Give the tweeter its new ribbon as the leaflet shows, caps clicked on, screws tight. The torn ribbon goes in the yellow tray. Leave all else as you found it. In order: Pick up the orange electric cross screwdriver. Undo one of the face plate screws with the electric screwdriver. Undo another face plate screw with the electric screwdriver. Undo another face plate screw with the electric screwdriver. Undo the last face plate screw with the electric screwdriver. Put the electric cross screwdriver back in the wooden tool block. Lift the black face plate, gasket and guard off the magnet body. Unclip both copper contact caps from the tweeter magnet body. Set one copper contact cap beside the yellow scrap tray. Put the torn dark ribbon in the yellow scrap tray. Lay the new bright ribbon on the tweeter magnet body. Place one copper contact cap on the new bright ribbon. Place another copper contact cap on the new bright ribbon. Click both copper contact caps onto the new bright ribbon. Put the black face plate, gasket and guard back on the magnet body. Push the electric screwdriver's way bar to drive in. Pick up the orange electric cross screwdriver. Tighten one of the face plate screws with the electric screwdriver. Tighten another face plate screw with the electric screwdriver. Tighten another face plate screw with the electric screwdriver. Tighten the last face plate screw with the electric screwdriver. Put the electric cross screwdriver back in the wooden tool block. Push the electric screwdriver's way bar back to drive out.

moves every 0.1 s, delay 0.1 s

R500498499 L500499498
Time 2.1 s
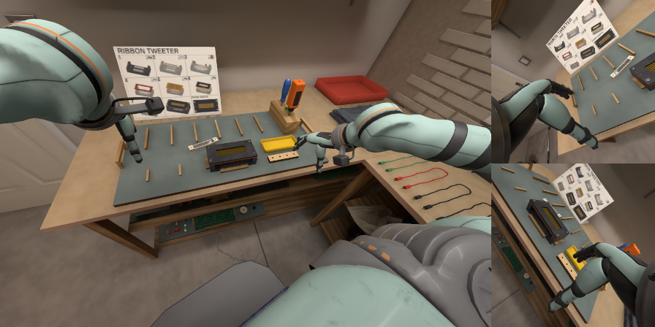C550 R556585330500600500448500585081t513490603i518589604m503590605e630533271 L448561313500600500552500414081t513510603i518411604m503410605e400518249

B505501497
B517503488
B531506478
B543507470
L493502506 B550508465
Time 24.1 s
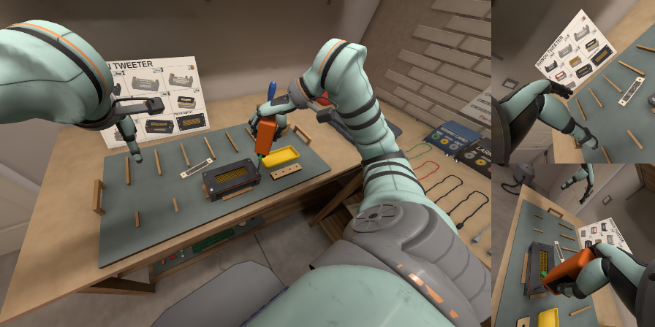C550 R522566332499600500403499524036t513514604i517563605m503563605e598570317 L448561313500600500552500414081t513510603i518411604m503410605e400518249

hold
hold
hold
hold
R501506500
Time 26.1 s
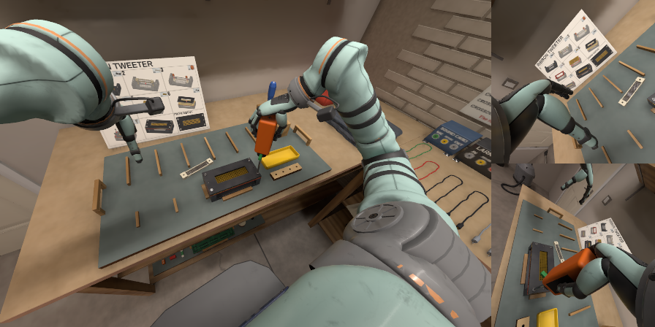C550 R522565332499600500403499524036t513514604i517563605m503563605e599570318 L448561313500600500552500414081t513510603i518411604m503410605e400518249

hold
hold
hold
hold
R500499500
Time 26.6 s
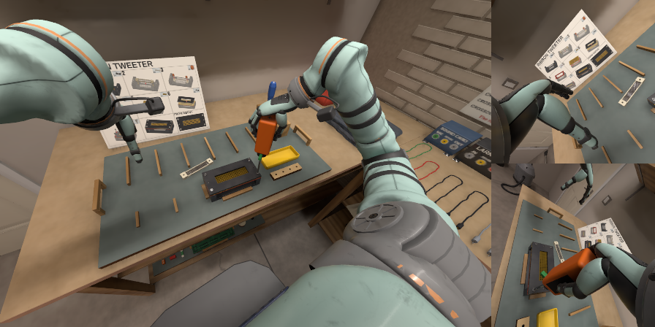C550 R522565332499600500403499524036t513514604i517563605m503563605e599570318 L448561313500600500552500414081t513510603i518411604m503410605e400518249

R500491499e498494504
R500484498
R497479496
R485485489500499500500
R472493483500498500500t503529492e480491516
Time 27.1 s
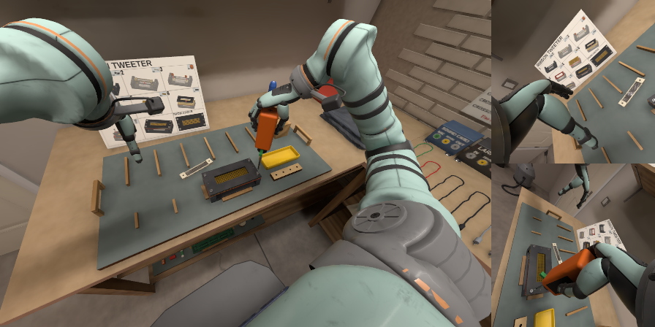C550 R519559330499600499403499524036t512514604i517563605m503563605e597562320 L449561313500600500552500414081t513510603i518411604m503410605e400518248

R461497480500497500500e469494521
R455498478500497500500e462493523
R453498476500497501500e457493522
R454497476500497501500e454496520
R459497477500497501500
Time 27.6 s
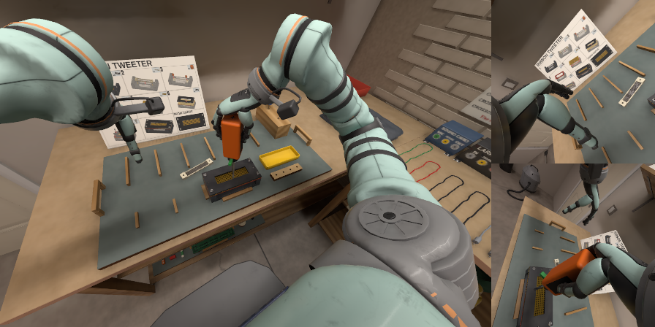C550 R496559318500600499402500518036t513514604i517563605m503563605e576557331 L449561313500600500552500414081t513510603i518411604m503410605e400518248

R464499479500497501500
R477505486t504530491
R490509494
R498506498
hold
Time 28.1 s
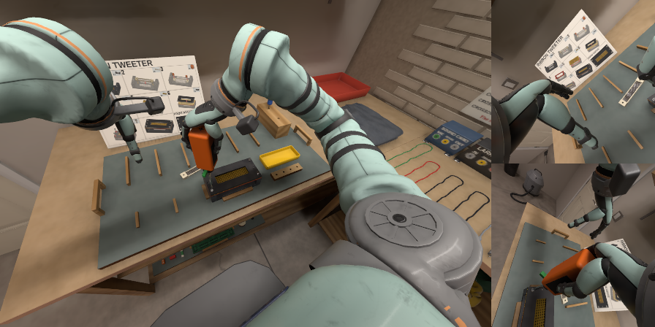C550 R486562313500600499401500516036t514514604i517563605m503563605e566558334 L449561313500600500552500414081t513510603i518411604m503410605e400518248

R500498498
hold
hold
hold
R500501500
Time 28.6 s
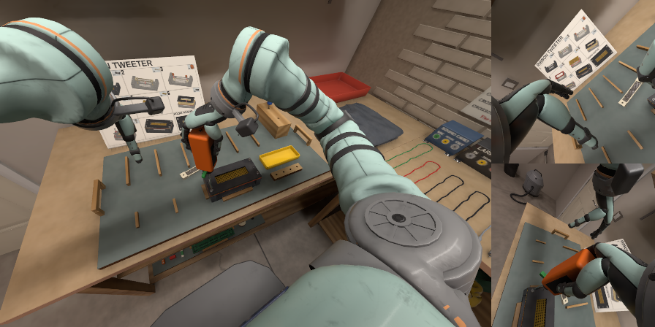C550 R486562313499600499401499516036t514514604i517563605m503563605e566559334 L449561313500600500552500414081t513510603i518411604m503410605e400518248

R499503501
R499503500e497510498
R500502498e499509499
R501501498
R500501498
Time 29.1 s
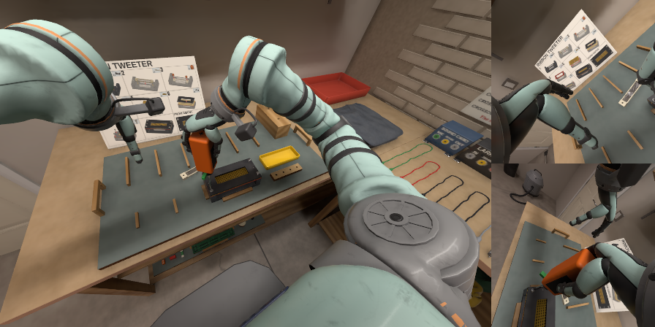C550 R485565313499600499401499516036t514514604i517563605m503563605e565562333 L449561313500600500552500414081t513510603i518411604m503410605e400518248

R500501499
R500501499
hold
hold
R500503499
R500506499
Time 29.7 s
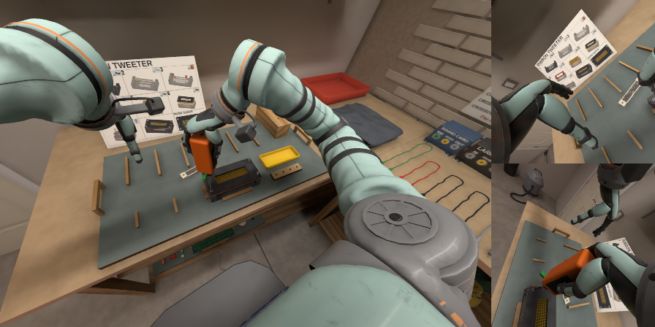C550 R485566314499600499401499516036t514514604i517563605m503563605e566563333 L449561313500600500552500414081t513510603i518411604m503410605e400518249

R501507499
R500507499500499500500
hold
R500506500
hold
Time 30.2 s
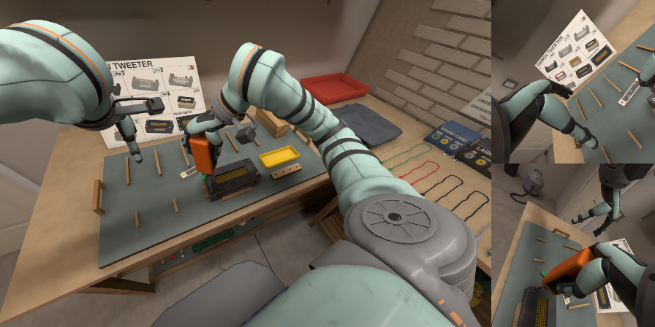C550 R485567314499600499401499515036t515514604i517563605m503562605e565564333 L448561313500600500552500414081t513510603i518411604m503410605e400518249

hold
hold
hold
R500506499
hold
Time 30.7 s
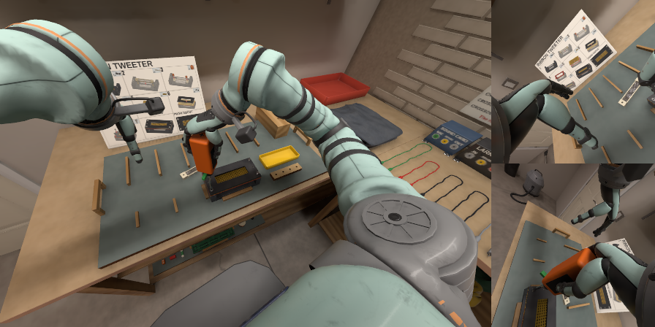C550 R485566314499600499401499515036t515514604i517563605m503562605e566564334 L448561313500600500552500414081t513510603i518411604m503410605e400518249

R500506500
hold
hold
hold
hold
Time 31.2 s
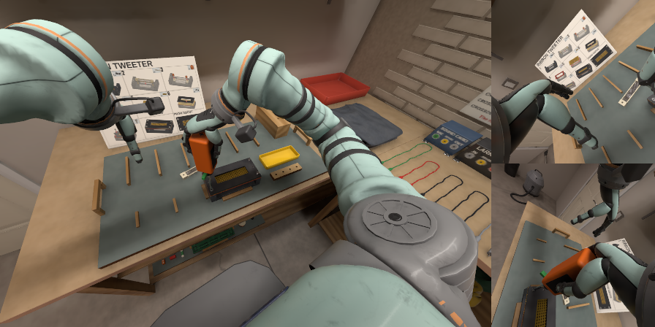C550 R485566314499600499401499515036t515514604i517563605m503562605e565563334 L448561313500600500552500414081t513510603i518411604m503410605e400518249

R500506499
hold
hold
hold
hold
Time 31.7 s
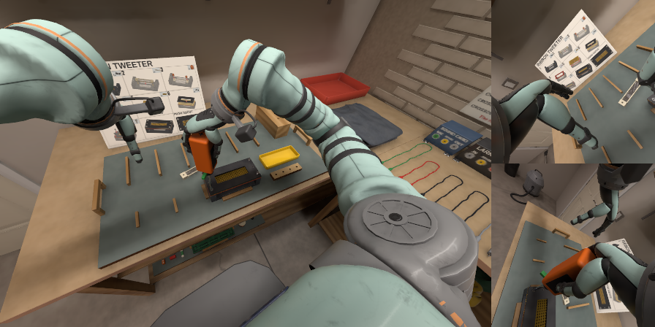C550 R485566314499600499401499515036t515514604i517563605m503562605e565563334 L448561313500600500552500414081t513510603i518411604m503410605e400518249

hold
R500507500
hold
hold
R501507499
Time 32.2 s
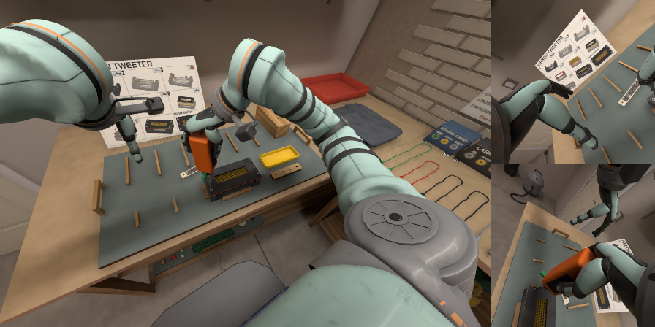C550 R485565314499600499401499515036t515514604i517563605m503562605e565563334 L448561313500600500552500414081t513510603i518411604m503410605e400518249

hold
R500507500
hold
hold
hold
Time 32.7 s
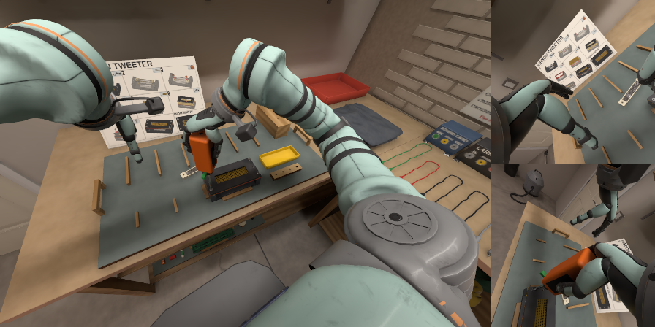C550 R485565314499600499401499515036t515514604i517563605m503562605e565563334 L449561313500600500552500414081t513510603i518411604m503410605e400518249

hold
hold
hold
hold
hold
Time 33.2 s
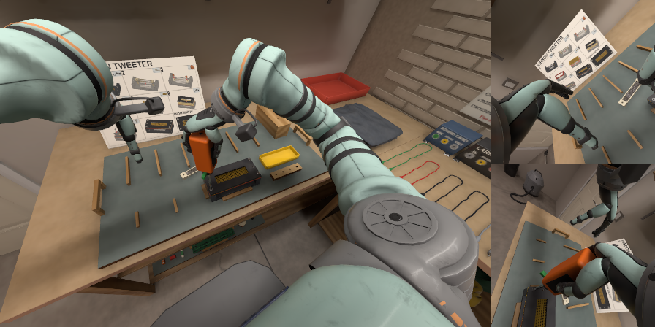C550 R485565314499600499401499515036t515514604i517563605m503562605e565563334 L448561313500600500552500414081t513510603i518411604m503410605e400518249

hold
hold
hold
hold
hold
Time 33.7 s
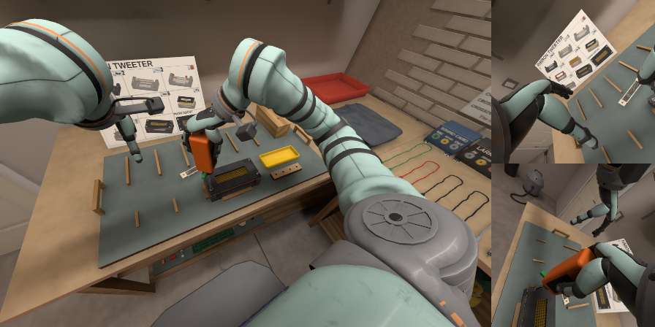C550 R485565314499600499401499515036t515514604i517563605m503562605e565563334 L448561313500600500552500414081t513510603i518411604m503410605e400518249

hold
hold
hold
R500499499
R500491499
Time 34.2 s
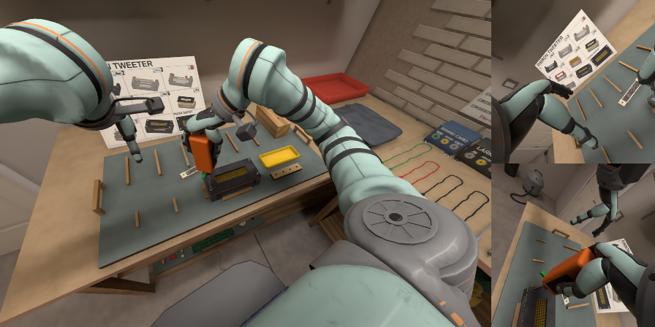C550 R485565314499600499401499515036t515514604i517563605m503562605e565562334 L449561313500600500552500414081t513510603i518411604m503410605e400518249

R500484498
R500479499500501500500e495487503
R494485509500503500500
R488494522500504500500
R485499529500505500500
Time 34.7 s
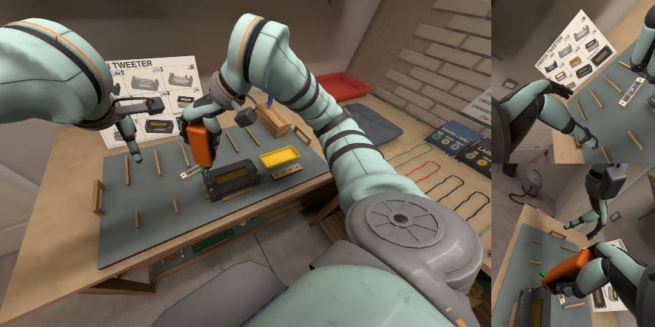C550 R483559317499600499402499518036t515514604i517563605m503562605e563557335 L449561313500600500552500414081t513510603i518411604m503410605e400518249

R485501529501505500500
R490505519501504501500e491512499
R496508507
R500505500
hold
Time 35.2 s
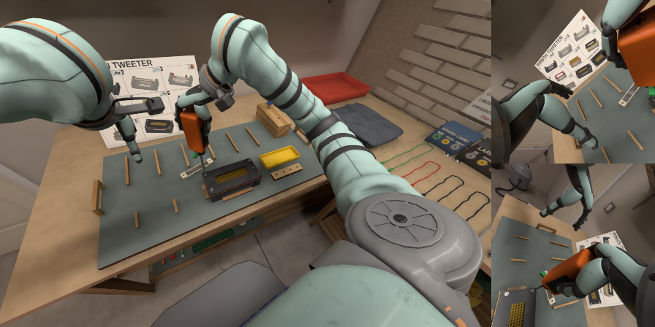C550 R478562327499600499403499524036t515514604i517563605m503563605e560561334 L449561313500600500552500414081t513510603i518411604m503410605e400518248

hold
hold
hold
hold
R500501500
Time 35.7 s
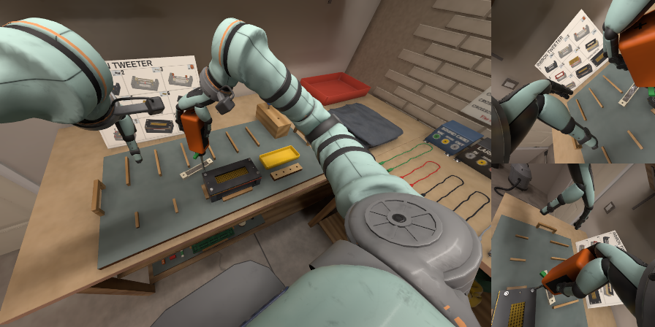C550 R478563328499600499403499524036t515514604i517563605m503562605e560562334 L449561313500600500552500414081t513510603i518411604m503410605e400518248

R500503501
R500503500
R500502499
R500501498
R500501498
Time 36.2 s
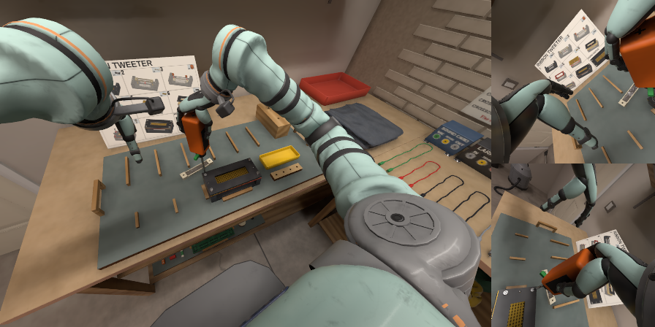C550 R478565328499600499403499524036t515514604i517563605m503562605e560564333 L449561313500600500552500414081t513510603i518411604m503410605e400518248

R500501498
R500501498
hold
hold
hold
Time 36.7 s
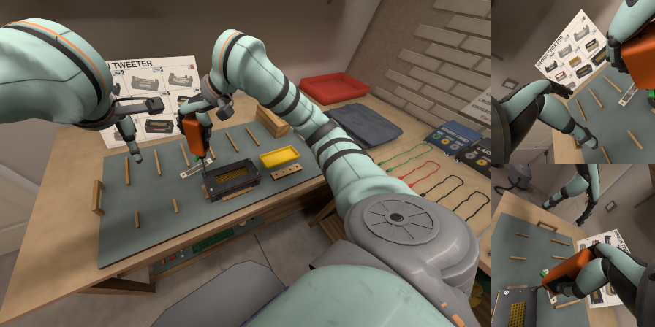C550 R478566328499600499403499524036t515514604i517563605m503562605e561564333 L449561313500600500552500414081t513510603i518411604m503410605e400518248

R500503499
R501506499
R501507499
R500507499
hold
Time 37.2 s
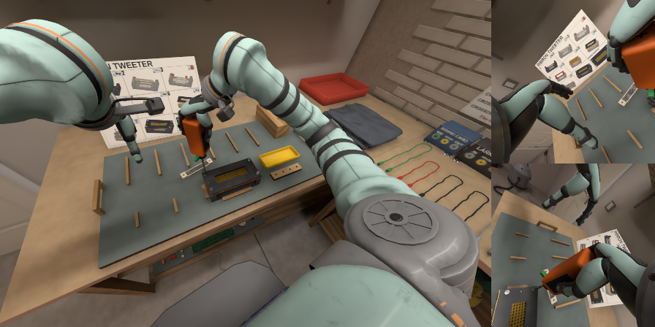C550 R478567329498600499403498524036t515514604i517563605m503562605e561565334 L449561313500600500552500414081t513510603i518411604m503410605e400518249

hold
hold
hold
hold
hold
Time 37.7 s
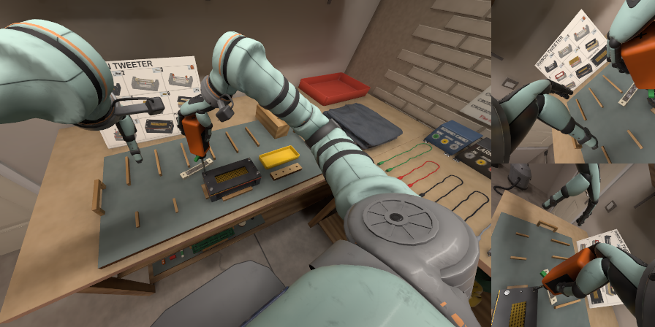C550 R478566329498600499403499524036t515514604i517563605m503562605e560565334 L449561313500600500552500414081t513510603i518411604m503410605e400518249

R500506500
hold
hold
hold
hold
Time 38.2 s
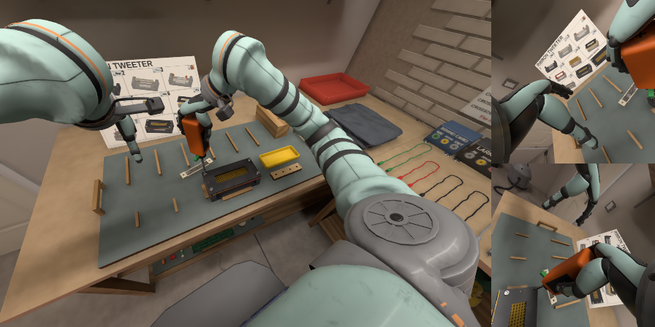C550 R478566329498600499403499524036t515514604i517563605m503562605e560565334 L449561313500600500552500414081t513510603i518411604m503410605e400518249

hold
R500506500
hold
hold
hold
